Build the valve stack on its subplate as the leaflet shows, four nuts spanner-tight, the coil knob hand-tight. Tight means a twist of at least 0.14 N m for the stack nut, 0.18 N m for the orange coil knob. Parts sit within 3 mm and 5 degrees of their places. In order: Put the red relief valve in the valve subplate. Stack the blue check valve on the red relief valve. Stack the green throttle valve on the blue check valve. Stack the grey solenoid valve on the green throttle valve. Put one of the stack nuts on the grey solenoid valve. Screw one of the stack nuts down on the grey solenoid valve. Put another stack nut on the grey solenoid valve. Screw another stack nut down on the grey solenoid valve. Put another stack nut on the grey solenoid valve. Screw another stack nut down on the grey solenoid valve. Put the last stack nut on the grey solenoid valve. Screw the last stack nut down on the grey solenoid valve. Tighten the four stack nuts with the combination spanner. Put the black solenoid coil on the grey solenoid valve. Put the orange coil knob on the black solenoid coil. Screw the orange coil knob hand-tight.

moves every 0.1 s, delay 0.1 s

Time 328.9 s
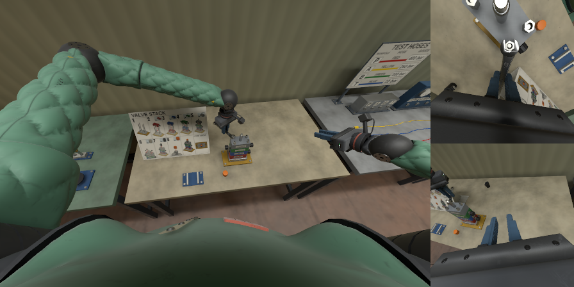C555 R614624348462557573589500546020e694549205 L515656377500600500423500436013e398557364 E501555

L486495502500492500500
L485492509
L493489520500498500500
L503488532
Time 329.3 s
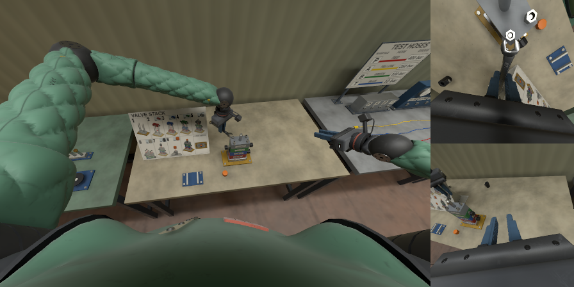C555 R614624349462557573589500547020e694549205 L510654381500600500429500430013e393555362 E501555

L513493544500497500500
L520497553501496500500e534503511
L527498553501493500500e541504512
L530497542501490500500
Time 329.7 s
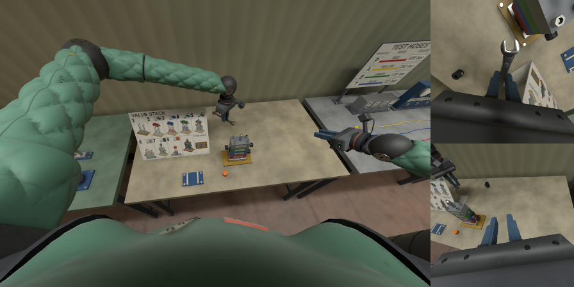C555 R614624349462557573589500546020e694549205 L517652399500600500432500426013e400555364 E501555

L523498502501488500500
L513498461501489500500
L501497440501492499500
L495498439500495499500
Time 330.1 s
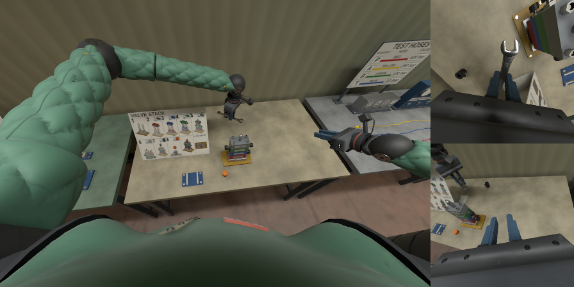C555 R613624348462557573589500547020e693549204 L525652392500600501446501416013e407556366 E501555

L494501447499496500500e496501499
L497504462
L501508478
L503512489
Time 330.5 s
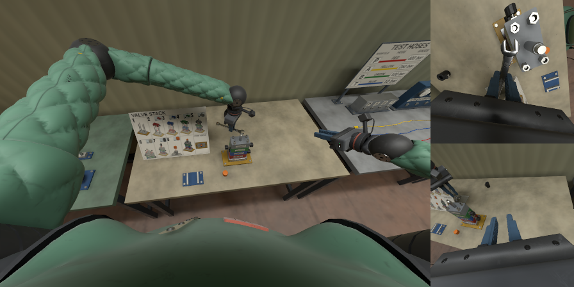C555 R614624349462557573589500546020e694549205 L524653377500600500449500414013e406555367 E501555

L502507497
L499501498
hold
hold
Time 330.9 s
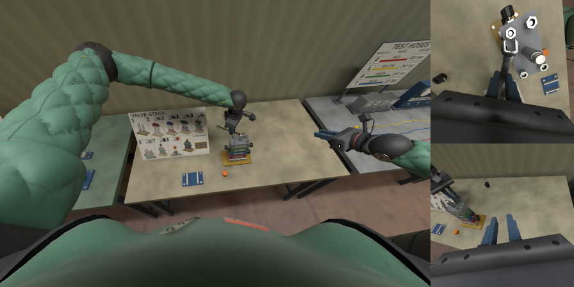C555 R613624348462557573589500547020e693549205 L525656375500600500449500414013e406558366 E501555

hold
hold
hold
hold
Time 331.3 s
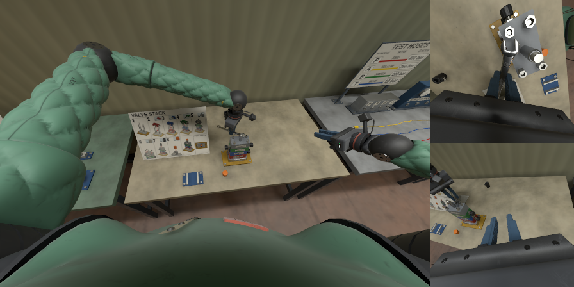C555 R614624349462557573589500546020e694549205 L525656375500600500449500414013e406558366 E501555

L500499500
L500499500
hold
L499499499
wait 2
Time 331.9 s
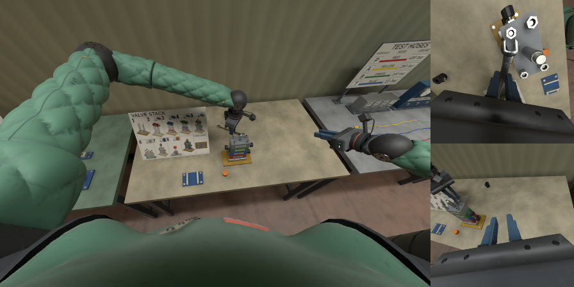C555 R614624348462557573589500546020e693549205 L525657375500600500449500414013e406558366 E501555

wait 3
L499498499500502500500
L499498499500503500500
hold
hold
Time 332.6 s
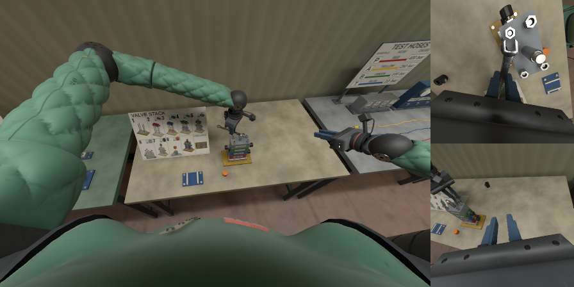C555 R614624348462557573589500546020e693549205 L525657375500600500447500415013e407558366 E501555

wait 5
L499499498501499500500
L500499497501498500500
L502498497
L504498498
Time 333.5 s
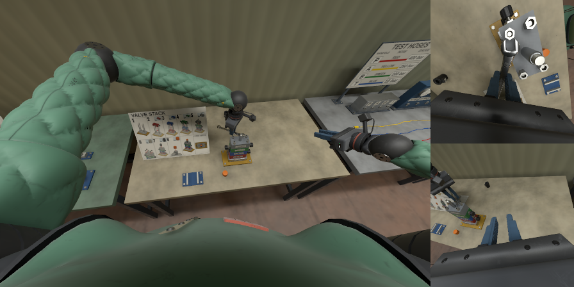C555 R614624348462557573589500546020e693549205 L526657375500600500448500415013e407558366 E501555

L505498498
L507499496
L507499496
L506498497
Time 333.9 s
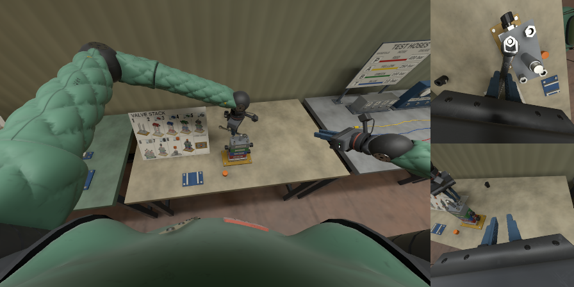C555 R614624348462557573589500546020e693549205 L528657374500600500448500414013e409558367 E501555

L502498498
hold
L500498498
hold
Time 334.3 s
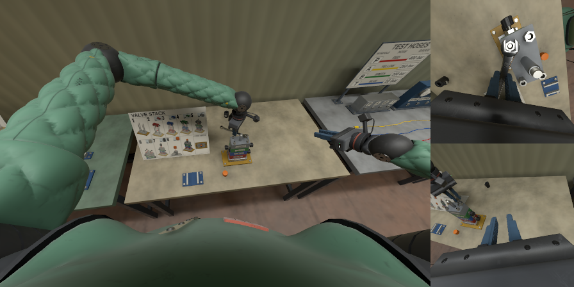C555 R614624348462557573589500546020e694549205 L529657374499600501448500415013e411558367 E501555

hold
L503498502499510499500
L506498507499519499500
L508498508500523499500
L509498508501524499500
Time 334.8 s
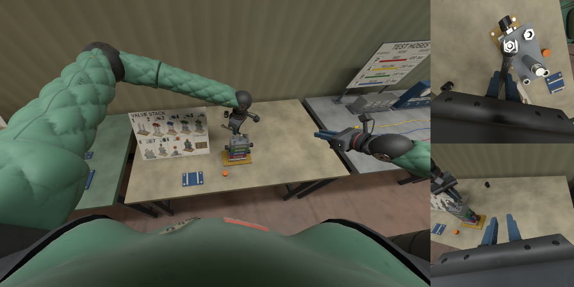C555 R614624348462557573589500546020e694549204 L531657375500600500437499422013e412558367 E501555

L509498506500521500500
L507498504500515500500
L504498501500509499500
L502498499
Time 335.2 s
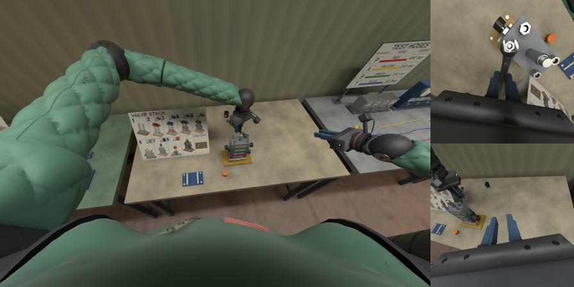C555 R614624348462557573589500546020e693549204 L534657379499600500417499444013e416558368 E501555

hold
hold
L496498498500495499500
L491497499500491499500
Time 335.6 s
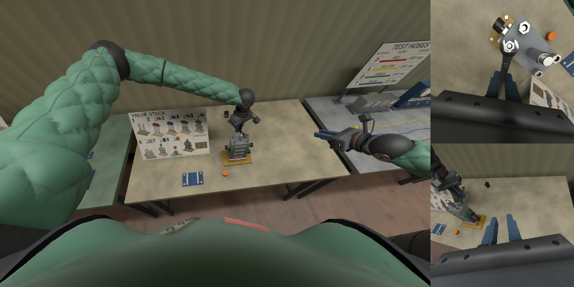C555 R614624348462557573589500546020e694549204 L534657379499600500416499445013e416558368 E501555

L486494504500492500500e493497499
L482489508
L476480508500497500500
L468471507500494500500
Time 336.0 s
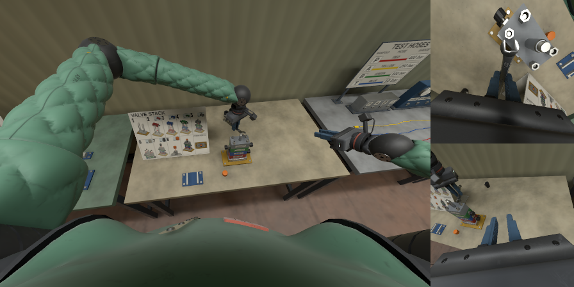C555 R613623348462557573589500546020e693549205 L528653381500600500422500438013e411555367 E501555

L459465507500492500500
L451461507500490500500
L446462504500488500500e454478483
L443464500500485500500e451478479
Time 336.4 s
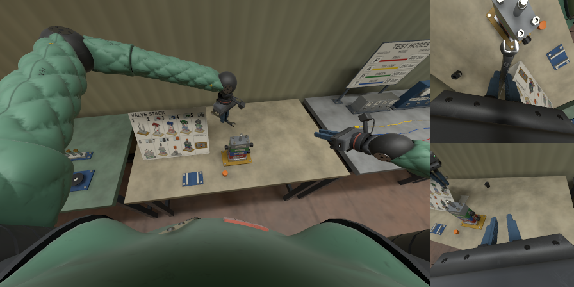C555 R614623348462557573589500547020e693549204 L511639384500600500430500428013e394547363 E501555

L443470489500482500500e451483476
L443478479500480501500e451489473
L445486468500479501500e453493471
L451496460499478500500e454499470
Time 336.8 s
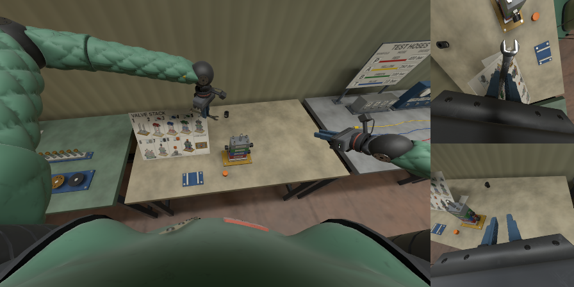C555 R614624348462557573589500547020e694549205 L487629379500600501452501413013e371539351 E501555

L457507455499477500500
L464521452499479500500
L476536455500483501500
L486545459500486500500e491528493
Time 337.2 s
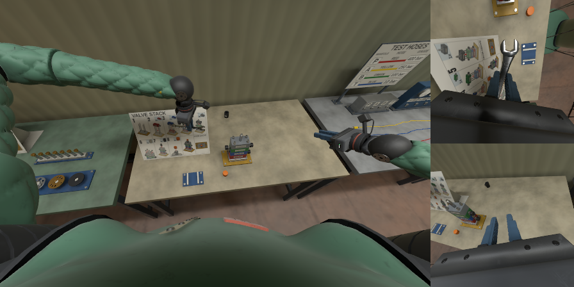C555 R614624349462557573589500546020e694549206 L471635361500600500481500402013e353542339 E501555

L494552462500489500500e501532500
L499554467500492500500e506535504
L502556469500493500500e510539506
L503557469500494500500e510542505
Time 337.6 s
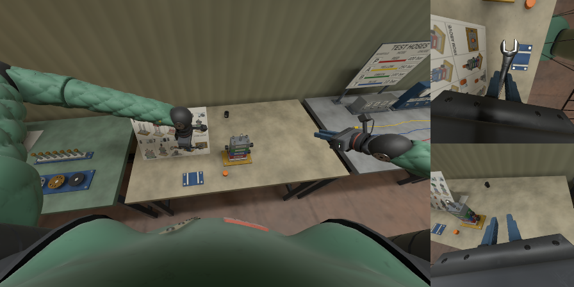C555 R615624349462557573589500546020e694549206 L469657346500600500496500400013e351555338 E501555

L504556469500494500500e512544504
L504555470500494499500e513543502
L504555471500494499500e512543500
L504551473500494500500e513540500
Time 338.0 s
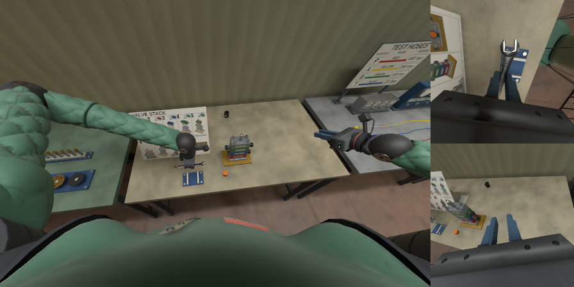C555 R614624349462557573589500546020e694549205 L471681334500600500505500400013e355572339 E501555

L503537480501496500500e511531499
L501524486501498500500e507520499
L500510492e504509500
Le502502501
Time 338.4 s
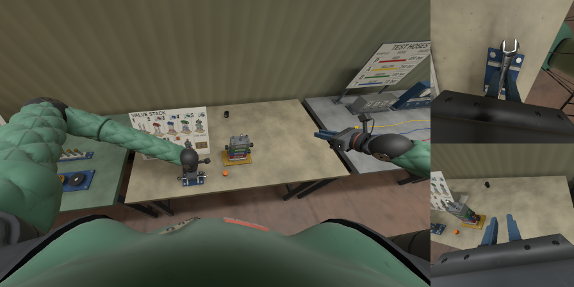C555 R614624349462557573589500546020e694549206 L472696326500600500510500401013e359586338 E501555

hold
L499499500
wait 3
L500499500
hold
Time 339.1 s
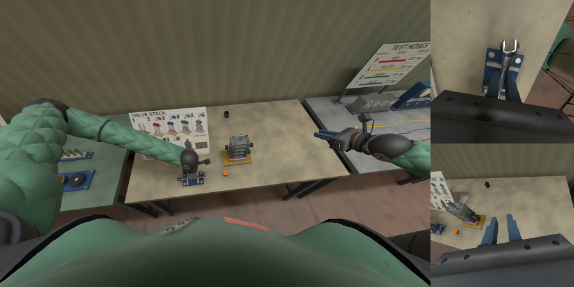C555 R614624349462557573589500546020e694549206 L472697326500600500510500401013e360587338 E501555

hold
hold
L499505499500499500500
L499511498500498500500
L499511498
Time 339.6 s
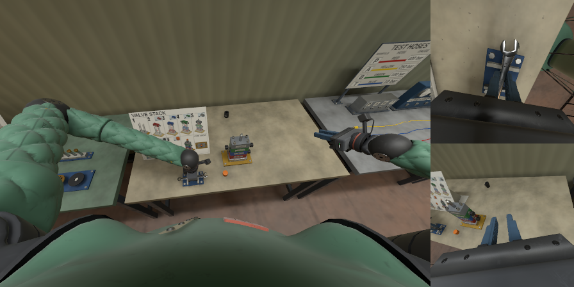C555 R614624349462557573589500546020e694549206 L472698326500600500511500401013e360588338 E501555

L499506499
L499504499
hold
hold
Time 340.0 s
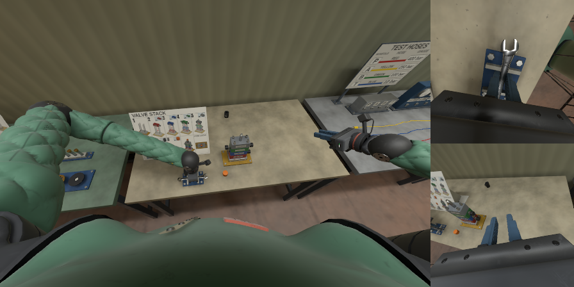C555 R614624349462557573589500546020e694549206 L472700327499600500512500401013e360589338 E501555

L499504499500500499521
hold
hold
hold
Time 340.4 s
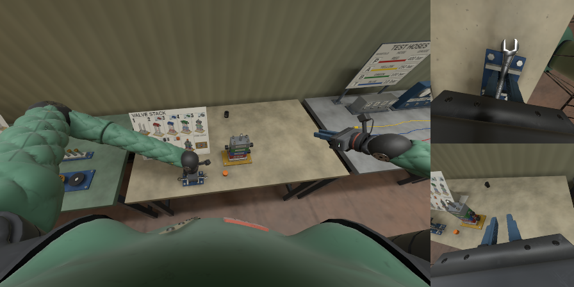C555 R614624349462557573589500546020e694549206 L472700327500600500512500401030e360590337 E501555

hold
hold
R494504514502499500540 L499485498
R489511531504498500540 L499471499e496483504
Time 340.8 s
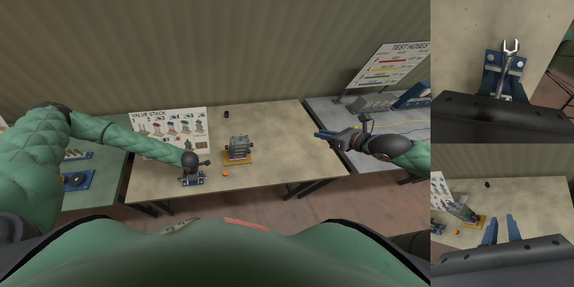C555 R614624349462557573589500546020e694549206 L472701326500600500512500401034e360590337 E501555

R485515545506497500540 L495464502500499498500e488476499
R484517548506496500540 L491465504500498496500e480476491
R481516546506495501524 L483466504501498494500e469476480
R482514538505496501500 L478471505502497491500e462477471
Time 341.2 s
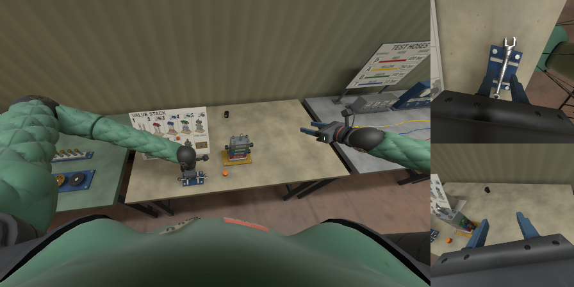C555 R609630366458552575586497550068e697554227 L470688327503600500514500401034e354582335 E501555

R482511533504496500500 L475473506502496489500
R480511533504495500500 L473472507502496489500
R476515540504494501500e491513560 L469468509502496487500
R474520543504493501500e487520562 L467467511503495486500
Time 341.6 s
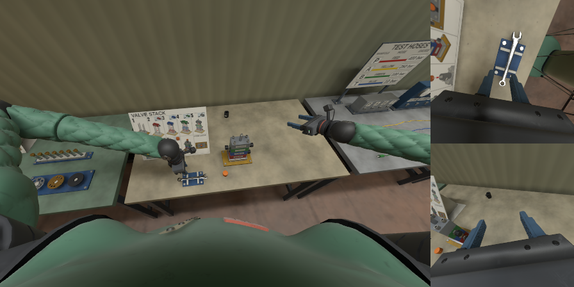C555 R602636382453546575583494556074e696554250 L461676330517599503518500402034e337572319 E501555

R474518540504493501500e486522554 L468470512503495486500
R474516535503493501500e485526546 L471471510503496487500
R473516533502493501500 L471471509503496488500
R469518536502491501500 L468467510504495487500
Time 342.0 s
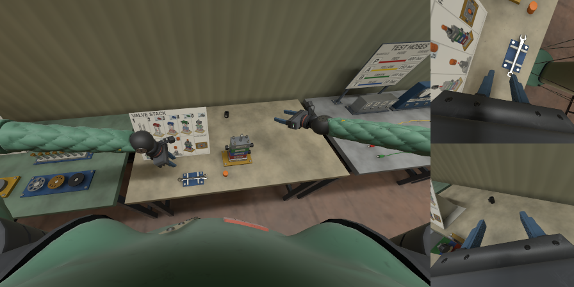C555 R591645399444542572576493564074e692563271 L449663335536593509525500403034e319562293 E501555

R464520539502490500500 L464463512505495485500
R459523541501489500500 L460461514505494484500
R457523540500488500500 L459460514505494484500
R455526539499488500500 L459459515506494483500
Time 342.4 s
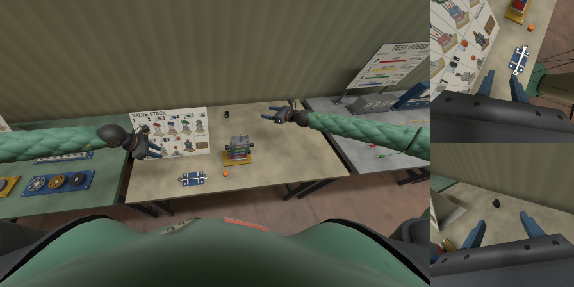C555 R575655418432540562564492576074e679586292 L432646341555581519533500406034e307554255 E501555

R455526537499488499500 L460459515507494483500
R453527535498488498500 L461460514507494484500
R452527534497487498500 L465463513506495486500e500500460
R452526532496487497500 L475473509505497490500e501504477
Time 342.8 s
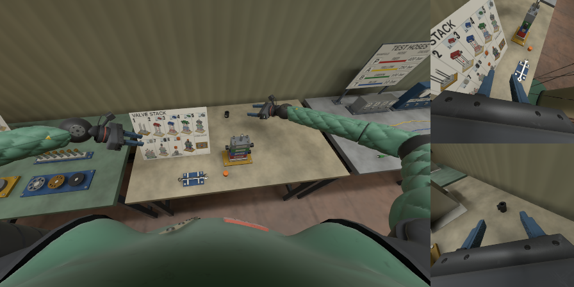C555 R558666432424542549551493586074e666597307 L417631347568566531541500409034e306552235 E501555

R453527529495488496500 L486484505503498494500
R453527527495489495500 L495492501501499497500
R458525523495490495500
R467518517497492496500
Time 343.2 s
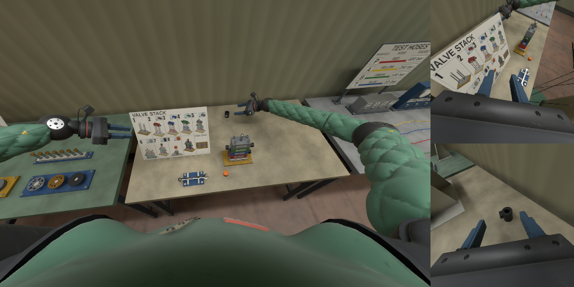C555 R538678445419549531534497594074e644604327 L409624350574557536544500410034e307553226 E501555

R481509510498496498500
R493503503499498499500
hold
hold
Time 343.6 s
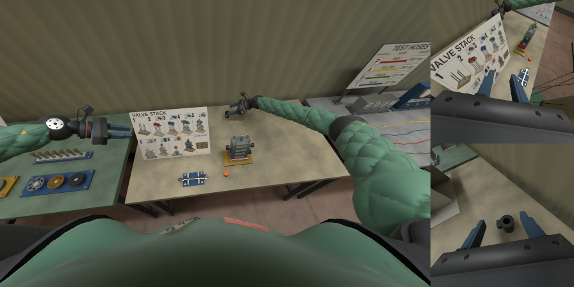C555 R528684450418553522526500597074e631606335 L410624349574557536544500410034e307553225 E501555

R500499499
hold
hold
hold
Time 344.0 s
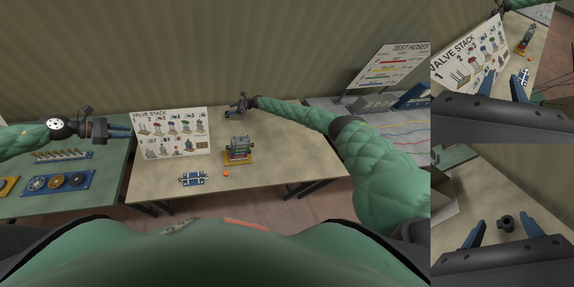C555 R527684451418553522526500597074e630606336 L410624349574557536544500410034e307553226 E501555

hold
hold
hold
hold
R503499499 L502498498
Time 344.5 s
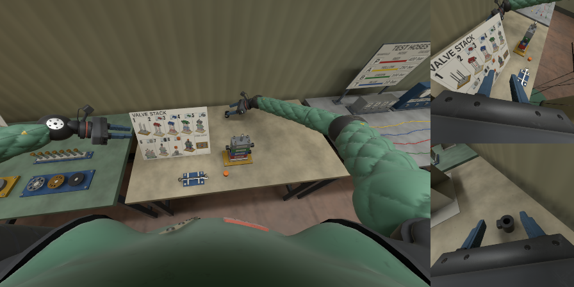C555 R527684451418553522526500597074e631606336 L410624349574557536544500410034e307553226 E501555

L503498498
R503499499
hold
hold
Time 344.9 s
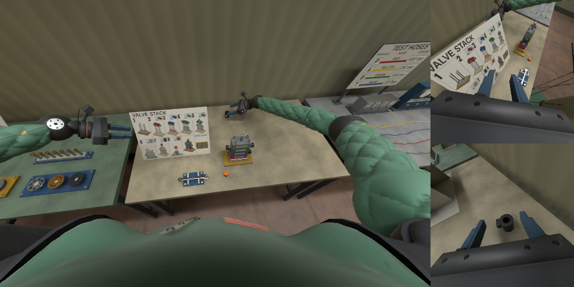C555 R528684450418553522526500597074e631606336 L410623349574557536544500410034e307553226 E501555

R495508500500501500500
R490518502
R487523503500501500500
R490519504
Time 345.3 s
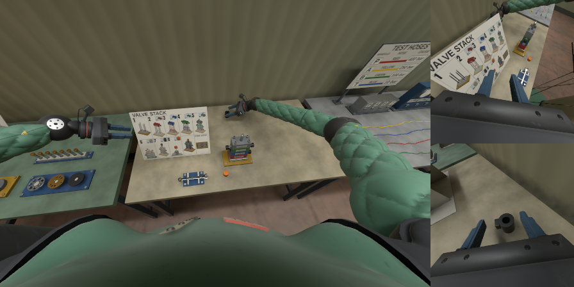C555 R525689451418553522527500596074e627609336 L410623349574557536544500410034e307553226 E501555

R492516502500501500500
R496510501
R498503499
hold
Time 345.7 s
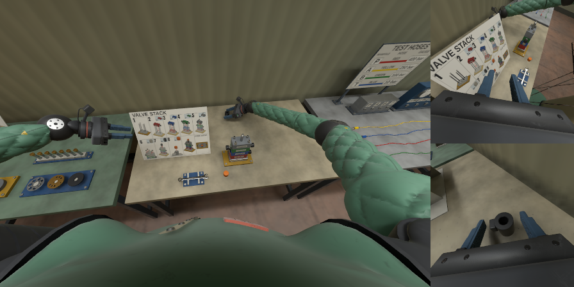C555 R522696452418553523528500596074e621613337 L410623349574557536544500410034e307553225 E501555

hold
R501499499
hold
hold
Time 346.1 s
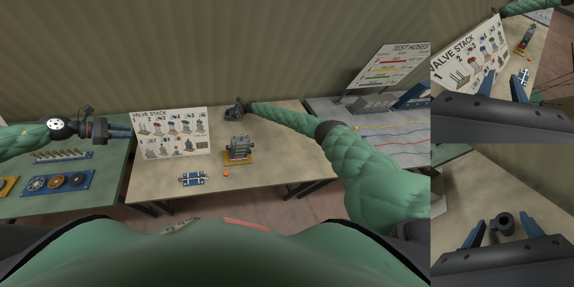C555 R522696453419553523528500596074e621614337 L410623349574557536544500410034e307553226 E501555

R501498499500500500460
R501498499500500500460
R501498499501500500460
hold
R501498499500500500460
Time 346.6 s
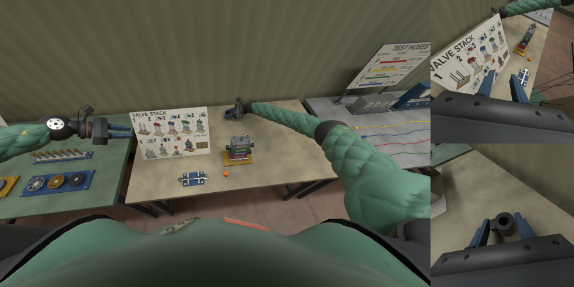C555 R522696453419553524528499596046e621614337 L410623349574557536544500410034e307553226 E501555

R501498499500500500490
R501498499500500500490
R501498499500500500490
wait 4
R501485497
R502472494
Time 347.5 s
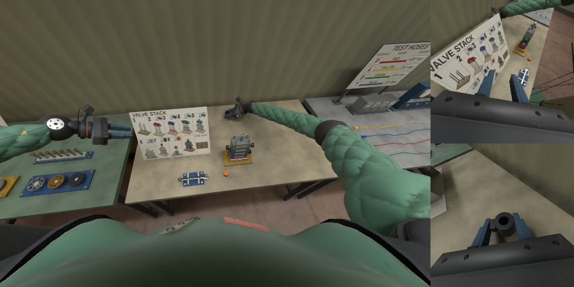C555 R522696452419553523528500596046e621614337 L410623349574557536544500410034e307553226 E501555

R503460487500499500500e519476503
R503454478500497501500e525472500
R504448470500496501500
R505446465500495500500
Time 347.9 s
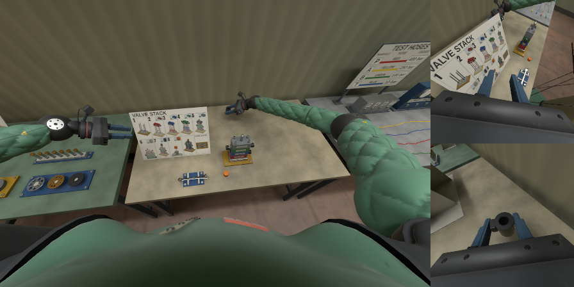C555 R523677444418553522525500597046e636600335 L410624349574557536544500410034e307553225 E501555

R505445463500495500500 L501498499
R505445462500494500500
R505445462500494501500
R505446463500495501500e525469489
